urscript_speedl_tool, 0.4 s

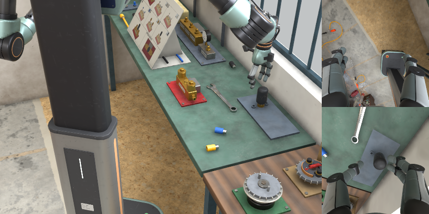R 358 920 1422, -1 100 0, 67 1 74, 54, tips 0 -36 145, 12 35 146, -12 35 146. L -418 848 1616, -2 97 26, 96 8 -25, 126, tips 0 75 145, 12 -74 147, -12 -74 147. Base. Camera 1043, -1 59 81, 100 1 0

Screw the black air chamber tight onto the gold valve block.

speedl(in_tool([-0.047, 0.026, -0.001, -0.01, -0.01, -0.50]), a=5) # right
rq_move(145) # right
set_thumb([0.000, 0.000, 0.000]) # right
set_index([0.000, 0.000, 0.000]) # right
set_middle([0.000, 0.000, 0.000]) # right
speedl(in_tool([0.000, 0.000, 0.000, 0.00, 0.00, 0.00]), a=5) # left
rq_move(0) # left
set_thumb([0.000, 0.000, 0.000]) # left
set_index([0.000, 0.000, 0.000]) # left
set_middle([0.000, 0.000, 0.000]) # left
set_base([0.000, 0.000, 0.000])
